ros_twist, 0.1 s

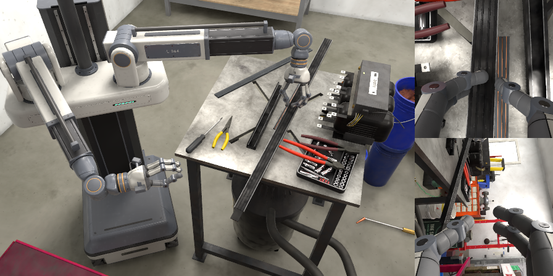R 532 247 122, 2 100 1, 0 -1 100, 24, tips 0 -21 146, 12 20 146, -12 19 147. L 298 744 83, 32 -12 -94, -70 -69 -15, 18, tips 0 22 146, 12 -3 141, -12 -24 146. Camera 1232 178 1010, -67 16 -73, 25 97 -2

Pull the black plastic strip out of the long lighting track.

right_twist: {linear: {x: 0.000, y: 0.000, z: 0.000}, angular: {x: 0.00, y: 0.00, z: 0.00}}
right_gripper: {position: 0.024}
right_thumb: {thumb_x: 0.000, thumb_y: 0.000, thumb_z: 0.000}
right_index: {index_x: 0.000, index_y: 0.000, index_z: 0.000}
right_middle: {middle_x: 0.000, middle_y: 0.000, middle_z: 0.000}
left_twist: {linear: {x: -0.020, y: 0.054, z: -0.056}, angular: {x: -0.08, y: -0.18, z: -0.10}}
left_gripper: {position: 0.003}
left_thumb: {thumb_x: 0.000, thumb_y: 0.000, thumb_z: 0.000}
left_index: {index_x: 0.000, index_y: 0.000, index_z: 0.000}
left_middle: {middle_x: 0.000, middle_y: 0.000, middle_z: 0.000}
